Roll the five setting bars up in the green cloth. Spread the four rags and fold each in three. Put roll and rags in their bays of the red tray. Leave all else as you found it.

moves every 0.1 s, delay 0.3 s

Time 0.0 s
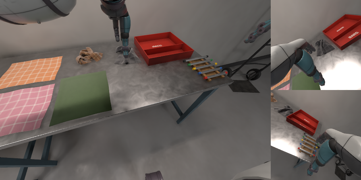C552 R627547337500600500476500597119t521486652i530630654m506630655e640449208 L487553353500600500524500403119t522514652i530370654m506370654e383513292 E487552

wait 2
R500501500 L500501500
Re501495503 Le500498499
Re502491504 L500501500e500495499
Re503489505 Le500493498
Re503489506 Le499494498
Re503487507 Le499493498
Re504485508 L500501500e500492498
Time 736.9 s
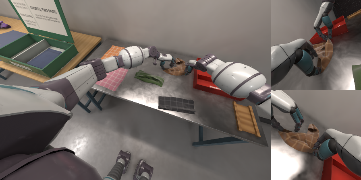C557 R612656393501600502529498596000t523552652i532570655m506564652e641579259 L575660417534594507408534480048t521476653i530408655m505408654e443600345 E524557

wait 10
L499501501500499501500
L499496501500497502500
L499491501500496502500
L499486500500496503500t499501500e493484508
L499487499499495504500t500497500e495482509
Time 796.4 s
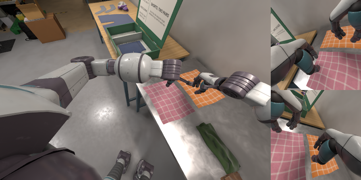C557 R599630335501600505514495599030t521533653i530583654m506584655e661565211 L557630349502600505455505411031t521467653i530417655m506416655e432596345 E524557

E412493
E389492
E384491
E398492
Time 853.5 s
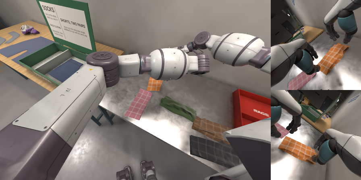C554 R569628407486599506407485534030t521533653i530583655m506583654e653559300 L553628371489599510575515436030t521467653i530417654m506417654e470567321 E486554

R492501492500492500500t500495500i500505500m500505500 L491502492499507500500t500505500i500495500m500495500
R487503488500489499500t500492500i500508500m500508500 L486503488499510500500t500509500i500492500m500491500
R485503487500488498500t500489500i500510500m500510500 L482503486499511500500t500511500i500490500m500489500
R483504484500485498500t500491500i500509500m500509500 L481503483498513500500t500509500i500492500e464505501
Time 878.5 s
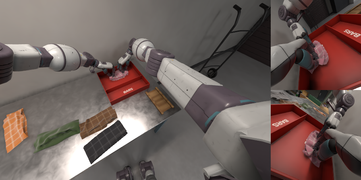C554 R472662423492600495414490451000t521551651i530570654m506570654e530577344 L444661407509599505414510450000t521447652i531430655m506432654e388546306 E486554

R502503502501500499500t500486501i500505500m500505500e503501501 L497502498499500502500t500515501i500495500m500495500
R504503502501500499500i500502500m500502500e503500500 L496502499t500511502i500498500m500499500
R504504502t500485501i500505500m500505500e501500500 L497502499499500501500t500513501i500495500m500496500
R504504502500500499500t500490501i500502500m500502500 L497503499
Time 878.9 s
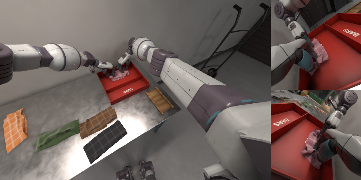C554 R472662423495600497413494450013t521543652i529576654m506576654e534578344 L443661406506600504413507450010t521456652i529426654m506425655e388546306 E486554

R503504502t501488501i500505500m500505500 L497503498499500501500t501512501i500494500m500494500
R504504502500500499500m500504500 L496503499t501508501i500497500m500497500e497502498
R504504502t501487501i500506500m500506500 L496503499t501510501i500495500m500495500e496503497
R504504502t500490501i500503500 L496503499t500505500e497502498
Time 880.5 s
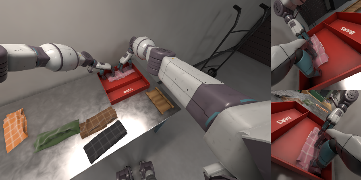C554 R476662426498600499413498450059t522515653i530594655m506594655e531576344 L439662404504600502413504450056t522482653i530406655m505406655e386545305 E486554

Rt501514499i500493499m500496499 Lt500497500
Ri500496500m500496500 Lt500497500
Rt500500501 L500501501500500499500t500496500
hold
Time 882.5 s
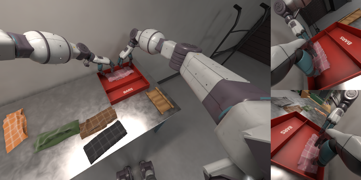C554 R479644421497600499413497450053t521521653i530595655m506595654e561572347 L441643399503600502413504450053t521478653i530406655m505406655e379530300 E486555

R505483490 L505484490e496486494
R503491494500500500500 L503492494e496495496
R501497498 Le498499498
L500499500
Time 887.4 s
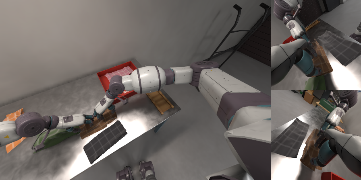C554 R453658310498600499414498449054t521521653i530595655m506596655e586589337 L421657289502600502415503448053t521479653i530406655m505405654e333545204 E486554

R500507503m500496500 L501507500m501504500e500505503
R501508500m500495500 L500507500m500504500e501505504
R501507500 L500506500e501504503
R500505500 L500505501e500502502
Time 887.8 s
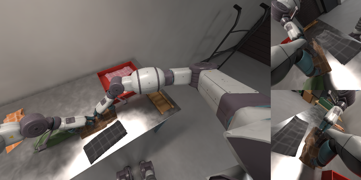C554 R452661312498600499413498450056t521521653i530595655m506600655e585590337 L422661289502600502413503450055t521478653i530406655m506401654e333548205 E486554

R500505500500501500500 L500505499
R500504500 L500503500
R501504500500500500500
hold
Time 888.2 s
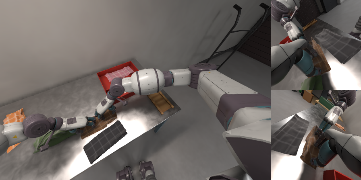C554 R452663312498600499413498450054t521521653i530595655m506595655e585592336 L422663289502600501413502451053t521478653i530406655m506405654e333549206 E486554

Rt501501500 L500502500500500499500
Rm500500499
hold
Rt501502500i500498500m500498500 Lt501499500i500502500m500502500
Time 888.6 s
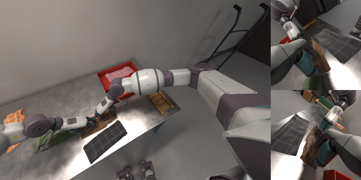C554 R452664312499600500413499451054t521521653i530595655m506595655e585592336 L422664289501600501413502451053t521478653i530406655m506405654e333550206 E486554

R499503500t501505500i500497500m500498500 L501502501t501495500i500503500
R498503499t502515498i500491499m500495499 L502502502t502485498i500510499m500505499
R497503499t503527495i500484497m500491498 L502502502t502474495i500516497m500508498
R498503499t503532491i500479495m500489497 L503502502t503468492i500521495m500512497
R498503499t502524493i500483496m500489498 Li500516496m500511498
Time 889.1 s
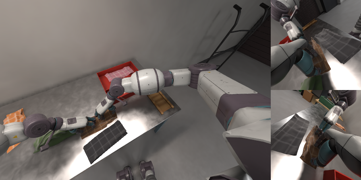C554 R452664312499600500413499451052t521521653i530594655m506594654e584592336 L422664289502600501413502451052t521478653i530406655m506406654e333550207 E486554

R498501499t501512497m500492499 L503500501t501489497i500509498m500508499
R498500499t499499502i500496500m500495501 L503500501t499501501i500503500
R498500499t499496503i500498501 L503500501t499505503i500501501m500502501
R497501499499500501500t499493503i500499501 L502500501t499507504i500499502
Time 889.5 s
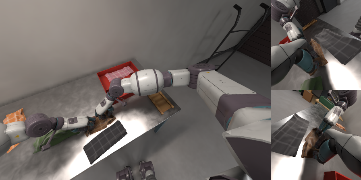C554 R451664311499600499413499451006t524552646i530575651m506582652e584592336 L423664289502600501413502451006t524448647i530426651m506418652e334550208 E486554

R497501499t499494503i500500501m500500501 L502500501500500499500t499507503m500500501
R498501499t499493503i500503501m500501501 L502500501t499507502i500496501m500499501
R498501499500500501500t499489504i500505502m500502502 L502501501501500499500t499508502i500496501m500499501
R498501499t499489504 L502501501t499508502i500496501m500499501
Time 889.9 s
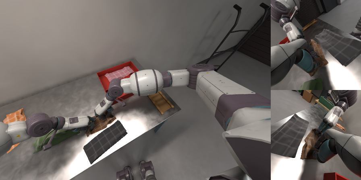C554 R450664311498600499413498451006t523549649i530574652m506577652e583593336 L424664290502600501413503451007t523451649i530427652m506421652e334550209 E486554

R498502499499500501500t499493502i500501501m500500501 L501501501500500499500t500504502i500499501m500500501
R498503500499500501500t500500501i500499500 L501501502500500499500i500498501m500499501
R498504500499500502500t501510498i500493498m500496499 L501502502501500498500t501492498i500505498m500502499
R498504500t502519494i500488496m500494497 L502502502t502479494i500513496m500507498
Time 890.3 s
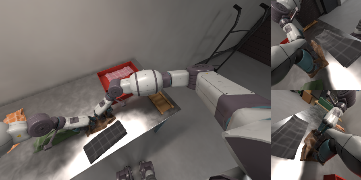C554 R449664311497600498413497451014t522544652i530577654m506579654e583593336 L425664290504600502413504451016t522457651i530423654m506421653e334551209 E486554

R498503499499500502500t503526490i500483494m500491496 L501502501501500498500t503470489i500519493m500510496
R498502499499500503500t503523490i499484494m500491497 L501501501501500498500t503477491
R500501500498500503500 L500501501501500498500i499514495m501507498
R501501500498500503500i499484494 L500501500502500497500t502480491i499515495
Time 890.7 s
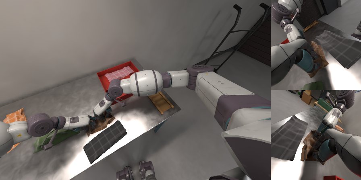C554 R448664310495600497413495451009t522546652i530574653m506577654e583594336 L425664291505600503413506451014t522456652i530424653m506421654e333551209 E486554

R501502500498500503500t503520492i500483494m501494498 L499501500502500497500m501507498
R500502500498500503500 L499501500502500497500t502479491i499516494
R500501501499500503500t503521491i500482493m501493497 L499501500501500497500i499517494m500508497
Ri500481493m500492497 Lt502478491
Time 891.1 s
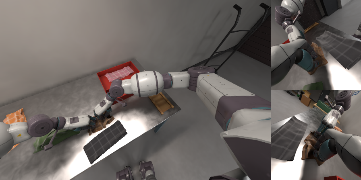C554 R448664310492600495413490451000t522553649i529573653m505572652e585595334 L426664291509600505413510451000t523448650i530428653m506427653e334551209 E486554

R501502500t503521491 L500501500
Lt503477490i500518493
Rt503522490i499480492 Lm500508497
R500501500m501492497 L500500500
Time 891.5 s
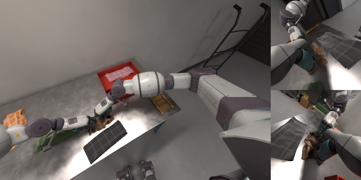C554 R448664310488599494414486451000t522554650i529573654m506572653e586596333 L426664291512599507414514451000t522448650i530428653m506428653e334551207 E486554

R500499500 L500498500t502477490
R501496500t503522490 L500496500t502476490i498519493m501507497
R501493500 L499493500
R501491501 L499491499t502476489m501506497
R501489501 L499489499t503475489i499520492m500507498
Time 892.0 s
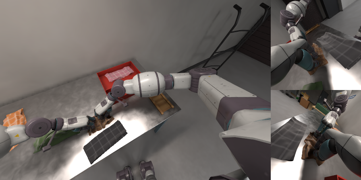C554 R448664310488599494414486451000t522554650i529573654m506570653e587596333 L426663291512599506414514451000t523448651i531428654m505430652e334551206 E486554

R501487501 L499488499
R501484501 L500485501
R501481502 L501481501i499521492m501507497
R501477503e502486506 L501476502
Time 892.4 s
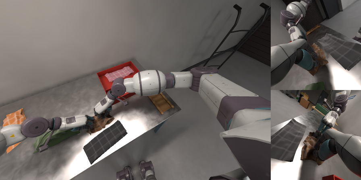C554 R448660310488599494414486451000t522554650i529573654m506570653e587595334 L425659291512599507414514451000t523448651i530428654m506431653e334550204 E486554

R502474504e502484507 L501473504t503474489
R502471505e502484507 L502472504t503473488i499521491
R502472504e502487506 L501472504
R501473505e501486506 L501472504i500522491m501508497
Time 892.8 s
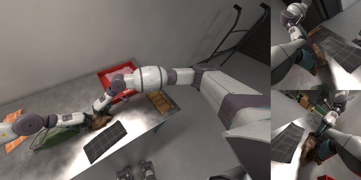C554 R449652311488599494414486451000t522554650i529573654m506570653e588591335 L426652291512599507414514451000t522448651i530429654m506432653e334548200 E486555

R501476503 L501476504
R501481503 L501482503
R501487503 L501487502m500507496
R500494501 L500494501t502472487
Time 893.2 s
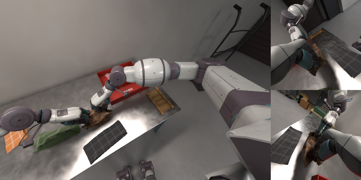C554 R449639313488599494414486451000t522554650i529573654m506570653e589585338 L426639293512599507414514451000t523448652i531429655m506432653e334545196 E486554

hold
hold
L500500500
hold
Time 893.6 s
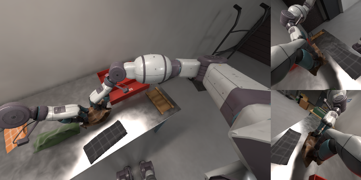C554 R450634314488599494414486451000t522554650i529573654m506570653e590582339 L426634294512599507414514451000t524448652i533429655m506434652e334544195 E486554

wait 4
R501498504 L502498504
R503495509 L503496508
R505493514 L505493513
R507492516 L506492516
R508491519 L507491519e499496522
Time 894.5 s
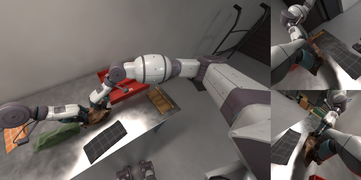C554 R450634314488599494414486451000t522554650i529573654m506570653e590582339 L427634294512599507414514451000t524448652i533429655m506434652e334544196 E486555

R508491521 L508491521
R508493522 L509493523500501500500
R509496523499501499500 L509496524
R511497527 L510497527
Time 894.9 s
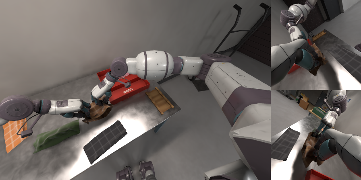C554 R452631320488599494414486451000t522554650i529573654m506570653e593580339 L429631301512599506414514451000t524448652i533429655m506434652e333544203 E486555

R512499530e509494499 L512498530
R515500535e509494498 L515500535
R517500540e509496498 L516500540501501500500
R519500545500501500500e509497498 L519500545
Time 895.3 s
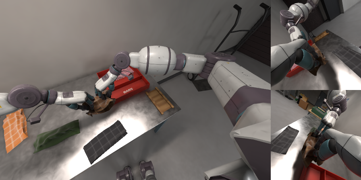C554 R456628330488599493413486452000t522554650i529573654m506570653e595578339 L433628311512599506413514452000t524448652i533429655m506434652e334543215 E486555

R521501547e507497499 L521501548e514498554
R522500550e505496499 L521500550
R522500551e502496500 L521499551
R522501550501501499500e499497501 L522500550
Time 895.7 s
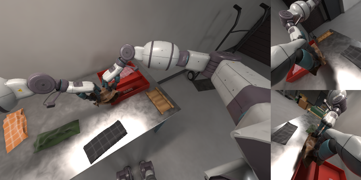C554 R462628344488599493413486452000t522554650i529573654m506570653e599576338 L438628325513599506413514453000t524448652i533429655m506434652e337544235 E486554

R521500550e497497503 L522501551501501501500
R521499550e494496504 L521500550
R520501548e491496505 L520501549
R518500545500501500500e489495505 L518500546
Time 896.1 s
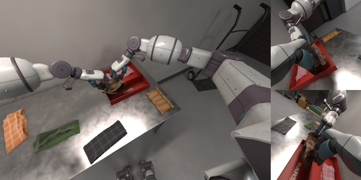C554 R472629368488599493413486453000t522554650i529573654m506570653e600575338 L448628348513599506413514453000t524448652i533429655m506434652e345543257 E486554

R516500541e488496506 L516500541
R513500536e487496506 L512500535501500500500
R510501529 L509500530
R506501523 L505501523
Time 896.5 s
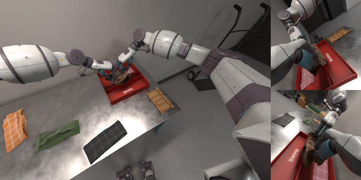C554 R480628388487599493412486454000t522554650i529573654m506570653e596574339 L457628369512599506412513454000t524448652i533429655m506434652e355545275 E486554

R503503516 L503503516
R501506511 L501507511
R500509509 L500510508
R500514506 L500515506
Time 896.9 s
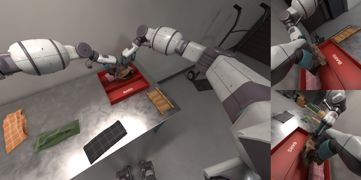C554 R485628400487599493412485454000t522554650i529573654m506570653e591573342 L461628381512599506412514454000t524448652i533429655m506434652e363548284 E486554

R500518505 L500518505
R500519505 L500519505
R499519505 L499518506
R498518505e491504501 L498517505
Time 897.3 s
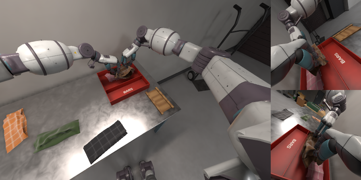C554 R485632405487599493412486454000t522554650i529573654m506570653e587574343 L461631386512599506412514454000t524448652i533429655m506434652e366551287 E486554

R497516506 L497516506
R496512508 L495512508
R493512508 L494511509
R491511510 L492509510
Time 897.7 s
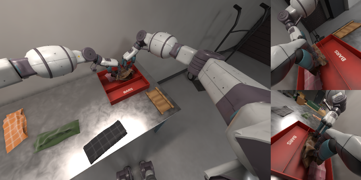C554 R485640407488599493412486454000t522554650i529573654m506570653e583578342 L461640388512599506412514454000t524448652i533429655m506434652e368557288 E486554

R491510511 L491509511
R490509511 L490508510
R490508510 L491506510
R492506508 L492504508
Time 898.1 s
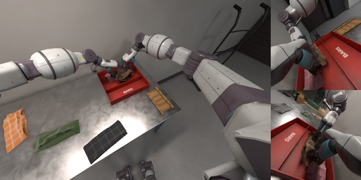C554 R482646411488599493412486454000t522554650i529573654m506570653e577579343 L458645392512599507412514454000t524448652i533429655m506434652e370561289 E486554

R494505506 L495504506
L497502503
hold
hold
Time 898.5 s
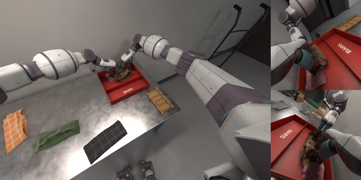C554 R478649415488599493412486454000t522554650i529573654m506570653e568580344 L455647396512599506412514454000t524448652i533429655m506434652e372564290 E486554

hold
hold
hold
hold
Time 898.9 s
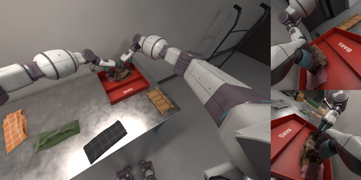C554 R478650416488599494412486454000t522554650i529573654m506570653e566580345 L454648397512599507412514454000t524448652i533429655m506434652e372564290 E486554

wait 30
R498502500 L498501501
R495504501 L495502501
R492507501 L493502502
R491509502 L490503502
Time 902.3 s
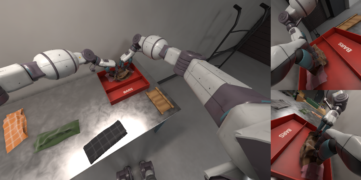C554 R478650416488599494412486454000t522554650i529573654m506570653e566580345 L454648397512599507412514454000t524448652i533429655m506434652e372564290 E486554

R489510502 L489503502500501500500
R489511502 L489505502
R489511502 L490505503
R490511502500501500500 L491505504
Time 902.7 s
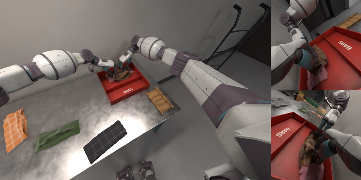C554 R474653416488599494412486454000t522554650i529573654m506570653e562581345 L451649397512599507412514454000t524448652i533429655m506434652e371565290 E486554

R492509503 L493505504
R494508504 L494506504
R497507505 L497508505
R499505505 L500508506
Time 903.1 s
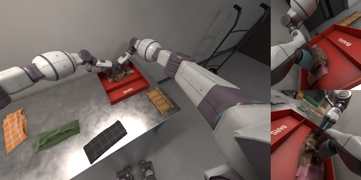C554 R470657417488599493412486455000t522554650i529573654m506570653e554582344 L447651398512599506412514455000t524448652i533429655m506434652e372567289 E486554

R502503507 L501510506
R503503507 L502512506500501500500
R504502507 L503512506
R504501506 L504511506
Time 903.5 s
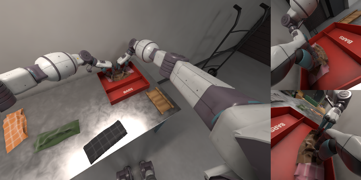C554 R469660419487599493412486455000t522554650i529573654m506570653e548582344 L446654401512599506412514455000t524448652i533429655m506434652e374570290 E486554

R504500505501501499500 L503509505
R503501504 L502507503
R502501502 L501504502
hold
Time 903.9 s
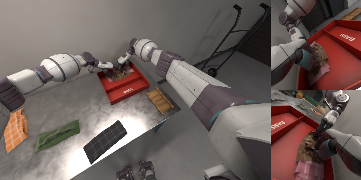C554 R470660421487599494412486455000t522554650i529573654m506570653e542581344 L447658403513599506411514456000t524448652i533429655m506434652e377573292 E486554

L500501500
hold
hold
R500501501500500499500t502518493i501483494m500495498 L500501500499500501500t501475489i496520492m500505498
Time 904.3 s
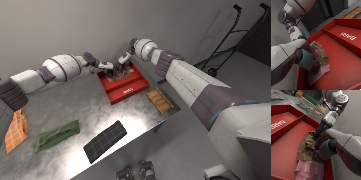C554 R471660423488599494411487456000t522554650i529573654m506570653e542581344 L447660404513599506411514456000t524448652i533429655m506434652e379574293 E486554

R500501501501500498500t502515494i501484494m500496498 L500502500499500503500t499488495i497512496m500501500
R500501500501500497500t501509497i500488496m500497499 L500502500499500503500t498504500i498502499m500495502
R502502500501500497500t499498501i499495499m500501501 L499502500499500503500t499507502i500501500
R502502501501500498500t498487502i499502500m500506501 L498502499498500502500t498511502i500496500m500491502
R503501502501500498500t499488503i500501500m500504501 L497502499499500502500i500497500m500494501
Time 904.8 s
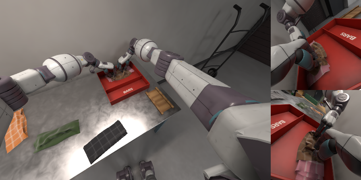C554 R471661423489599495411488456000t523554650i530573654m506570653e541580344 L447660404511599505411512456000t523448652i530429655m505434652e379573294 E486554

R503502502501500498500t499485502i500505500m500507500 L497502499499500502500t499510501i500494500m500494501
R503501502t500490502i500502501m500502501 L497501499499500502500t500506500i499497500m501500500
R503502502501500499500t500487501i500504500m500504500 L497501499t500509500i499494500m500498500
R503502502t500490501i500502500m500501500 L497502499499500501500t500506500i500499500m500499500
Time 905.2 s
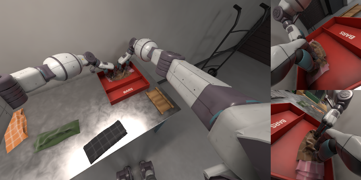C554 R472661423493600496411492456004t522548652i530573654m506573654e543580344 L446661404508600503411509456008t521456653i530428655m506427654e380572295 E486554

R503502502500500499500t500488501i500505500m500505500 L497502499t500508500i500496500m500495500
R503502502500500499500t500491501i500502500m500502500 L497501500500500501500
R503502502t500489501i500504500m500505500 L496502499500500501500t500509500i500494500m500492499
R504502502t500491501i500502500m500502500 L497502499t500506500m500495500
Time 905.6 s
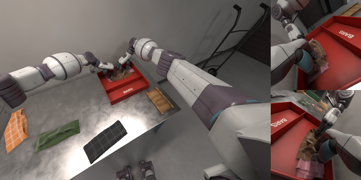C554 R473661424495600498411494456021t521537653i530578655m506578654e543580345 L445661403505600502411506455021t521464653i529422654m506423655e380571295 E486554

R504502503t500489500i500505500m500505500 L497501499t500509500i500493500m500495500
R504503503t500492500i500502500m500502500 L497501499i500494500
R504503502500500499500t500489500i500505500m500505500 L497501499t501510500i500491500m500495500
R504502502t500492501i500503500m500503500 L497501500t501506500m500497500
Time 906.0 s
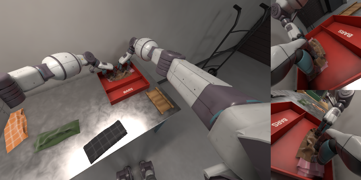C554 R474661424496600498411495456031t521531653i530582655m506582654e543580345 L444661403504600502411505455033t521470653i530417655m506416654e379570295 E486554

R505502502500500500500t500488501i500506500m500506500 L497500500t500506500i501492499m500494500
R504502502t500487500i500507500m500507500 L498500499t500500501i501494499m500494500
L499501499t500498501m500494500
Li500499500
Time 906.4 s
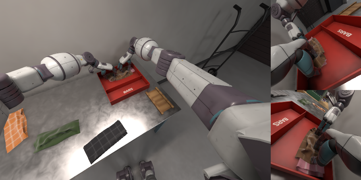C554 R476661425497600498410496456041t522525653i530586655m506586654e542579345 L443661402504600502411505455049t522479653i530407655m506411655e378570294 E486554

Lt500498500i499503501
Rt500498501i500499500 Li499505501
Rt500507500i500496499m500498499 Li499505501
Rt500515499i500492499m500496499 Li500505500m500501499
